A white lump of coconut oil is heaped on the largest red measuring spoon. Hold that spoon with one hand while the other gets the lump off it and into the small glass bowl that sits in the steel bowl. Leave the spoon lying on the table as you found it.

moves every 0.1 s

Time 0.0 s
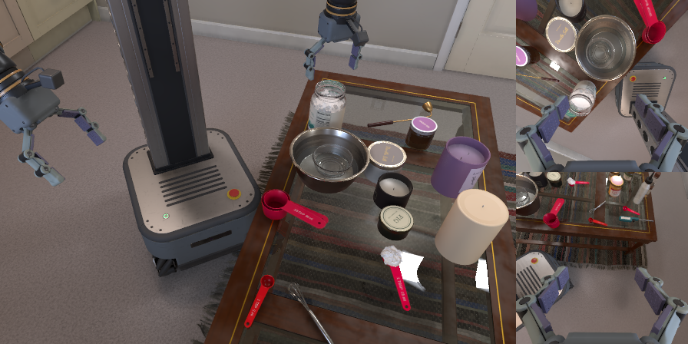C547 R424619370556579475472489405106e340566442 L543628455500600500408500461106e560534524

R503503498 L501503498
R503504498 L503503497
L508504493499500499500
L518504486497499497500
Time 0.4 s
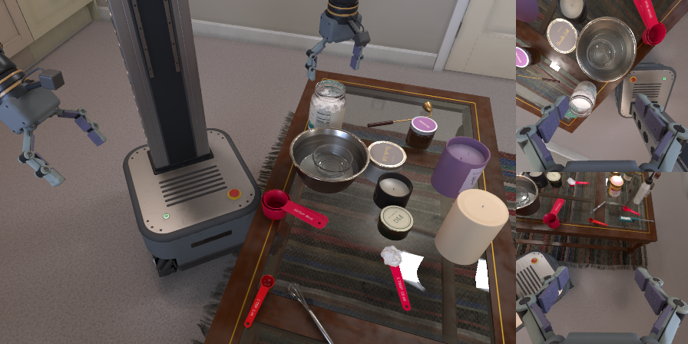C547 R424619369556579475473489405106e340565442 L545629454501600499408500461106e560535524

L531504478494498495500
L544502469492498493500
L556501463491497491500
L566500459489496489500
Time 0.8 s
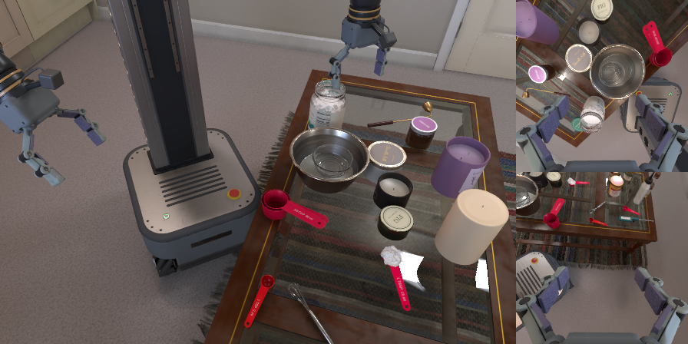C547 R424619369556579475473489405106e340565441 L560628444509599490409504458106e557542525

L572499458489495488500
L574498457488495488500
L573498456489496489500
L568500455490496491500
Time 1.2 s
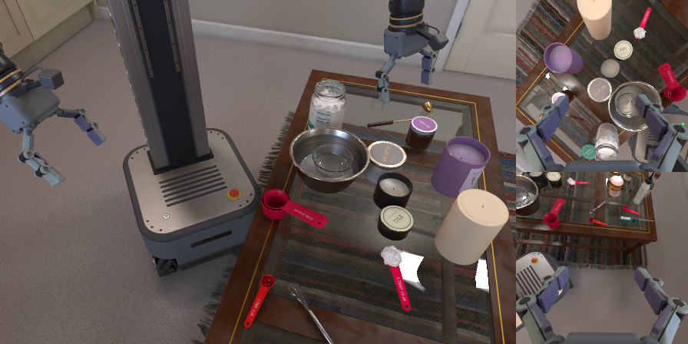C547 R424619369556579474472488405106e340565441 L585627430521595478412509453106e552557519

L559503453491497493500
L548507449492499495500
L534509443493502497500
L519510436494505499500
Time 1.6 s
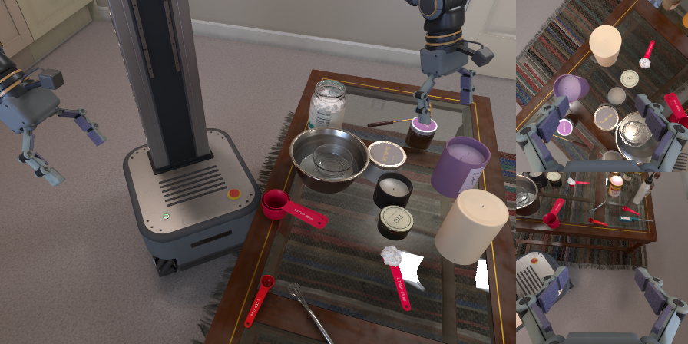C547 R424619369555579474472488405106e340565441 L600628412524592469413507452106e546570500

L504508429495508501500
L491505423496511502500
L479500419497513502500
L471496419497515502500
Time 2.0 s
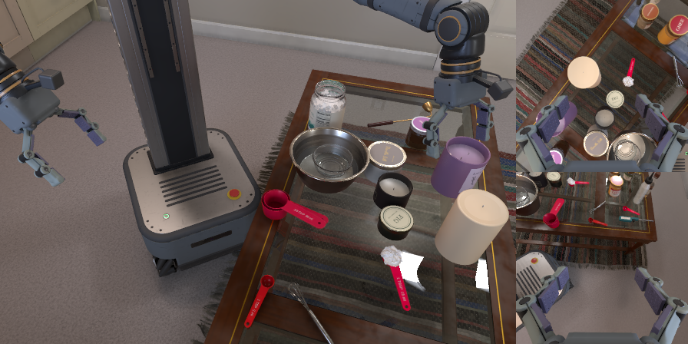C547 R424619369555579474472488405106e340565442 L597630390518591463408503462106e541574474

L465491423497516502500
L464488430497517501500
L465486439498516501500
L470486450498513500500
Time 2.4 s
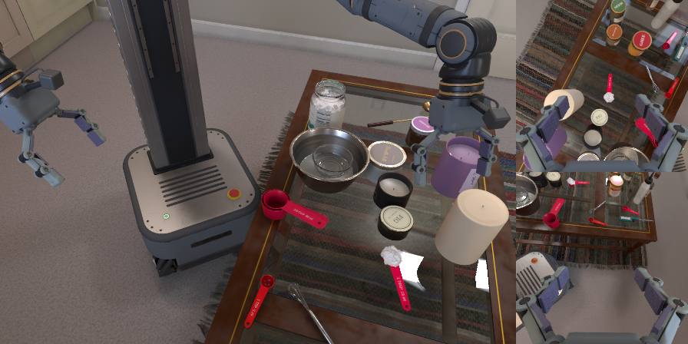C547 R424619369555579474472488405106e340565442 L584625365509590458402500481106e535569454

L476489462499510500500
L484494476499507500500
L493498487
hold
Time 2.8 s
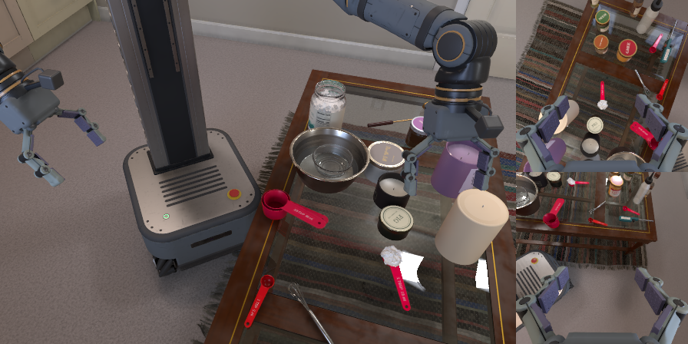C547 R424619369556579474472488405106e340565442 L577621355505590456400500491106e533565447

hold
hold
L502504498
R504506498e490491495 L502507498e496510504
R504512499e490496495 L502512498e496516504
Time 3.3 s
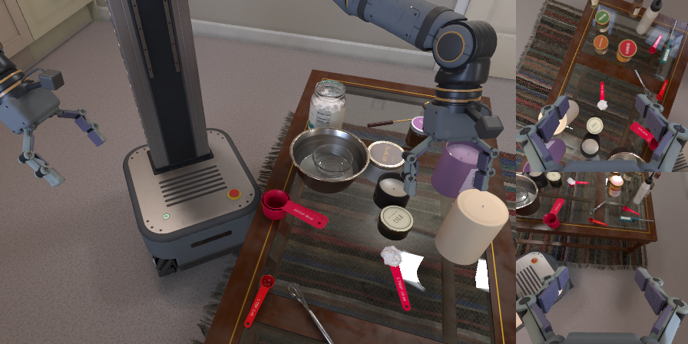C547 R424620369556579474473488405106e340565442 L577622355504590456400500491106e533565447

R504518499e490503495 L502518498e496523504
R503524499e489508495 L502524498e496528504
R503529498e492514497 L502530498e496530504
R503533498e495519500 L502534498e496531503
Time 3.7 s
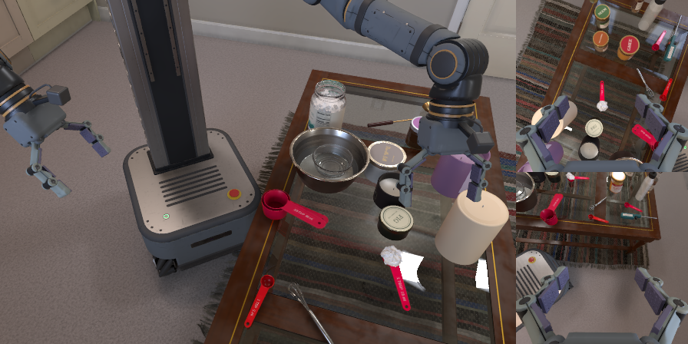C547 R424626369556579474473489405106e340572442 L577628355504590456400500491106e533571447

R503531499e494517499 L502532498e496531503
R503529499e492515498 L502529498e496531504
R503526499e489511495 L502525498e496531504
R503526499e489512495 L502526498e496531504
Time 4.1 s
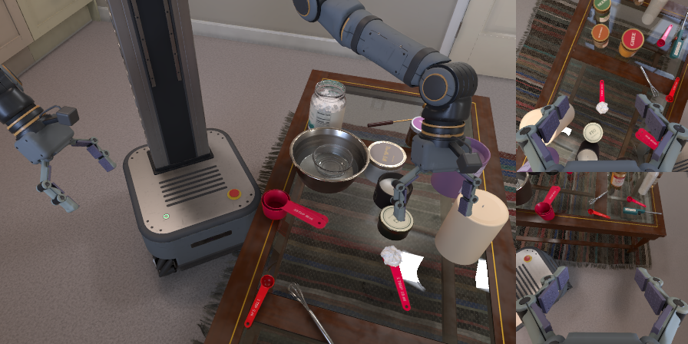C547 R424637369556579474472488405106e342582443 L577639355504590456400500491106e533580447

R503527499e490513496 L502528498e496531504
R503527499e490513496 L502528498e496531504
R503526499e490513495 L502527498e496531504
R503527499e490513496 L502527498e496531504
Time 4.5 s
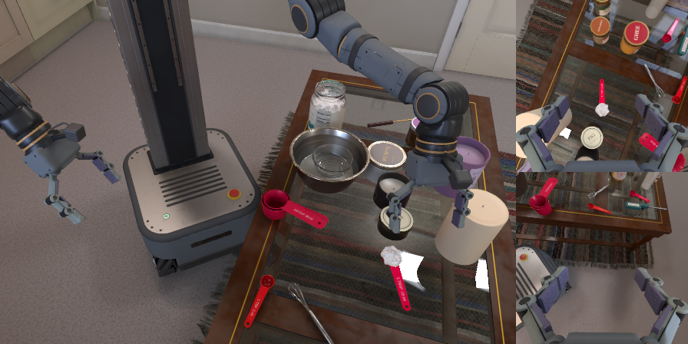C547 R424646369555579474472488405106e341591443 L577648355504590456400500491106e533589447

R503526499e490513495 L502527498e496531504
R503527499e491514496 L502528498e496531504
R503526499e490513495 L502527498e497531504
R503527499e490513496 L502528498e497531504
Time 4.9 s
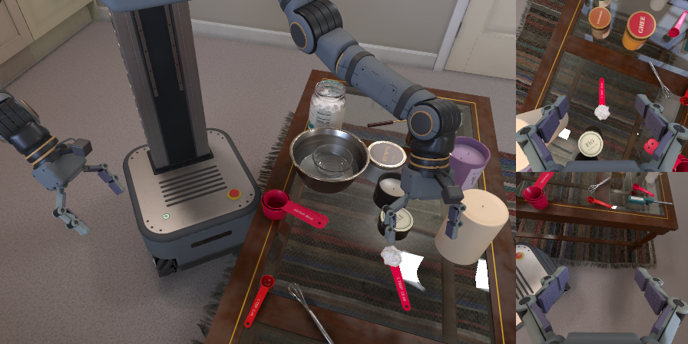C547 R425655369556579474472488405106e341599443 L577657355504590456400500491106e533598447

R502527499e490513495 L502527498e497531504
R502526499e490513495 L502527498e497531504
R502526499e491514496 L502527498e497530504
R503526499e492514497 L502528499e497530504
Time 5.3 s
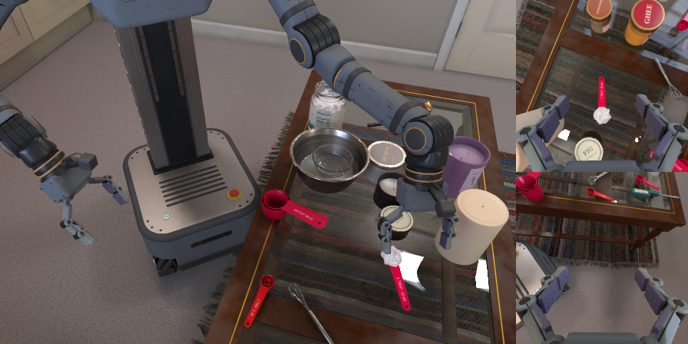C547 R424662369555579474472488405106e341607442 L577664355504590456400500491106e533606447

R503526500e491513496 L502527499e497530504
R503526499e491514496 L502527499e497530504
R502525499e490512495 L502525498e497530504
R502521499e487508492 L502522498e497530504
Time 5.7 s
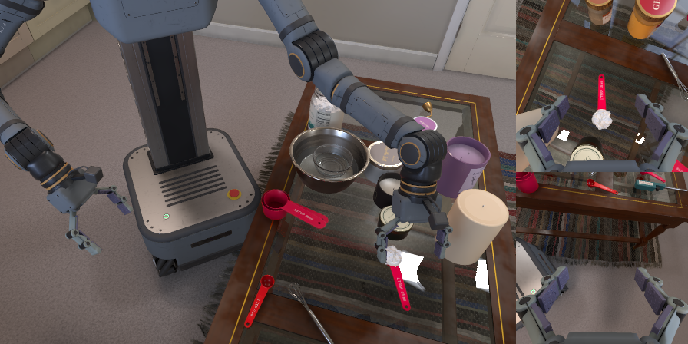C547 R424672369555579474472488405106e341616442 L577674355504590456400500491106e533615447

R502516499e486502491 L502516498e497526504
Re488497492 Le497518504
hold
hold
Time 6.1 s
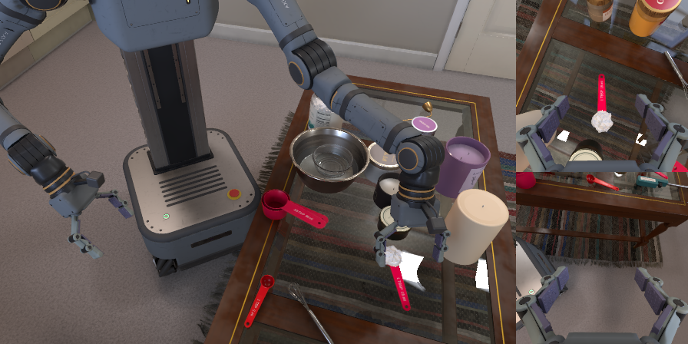C547 R424674369555579474472488405106e339618441 L577676355505590456400500491106e533620447

R503503500
hold
hold
L501508499500500500460
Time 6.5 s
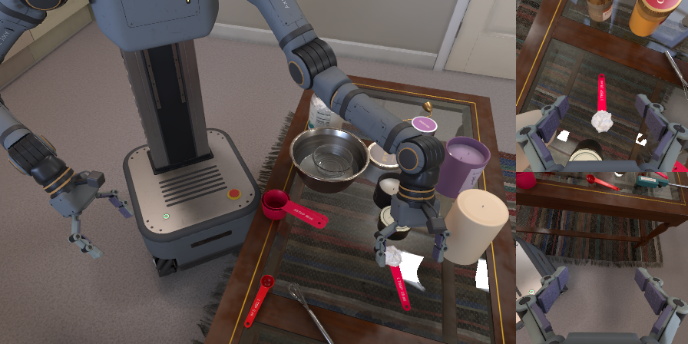C547 R424674369556579474472488405106e339619441 L577676355504590456400500491106e533620447

L502514499500500500460
L502524499500500501460
L503530498500500501460
L503534498500501500460
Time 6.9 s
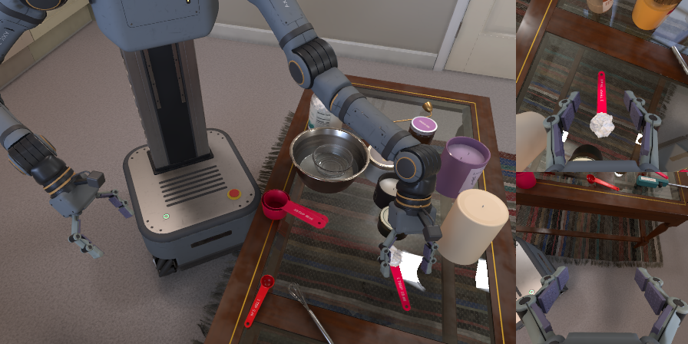C547 R424674369556579474472488405106e339619441 L577683355504590456400500491068e533619446

L503532497500501500471
L503526497
L503520497500500500500
L503517498
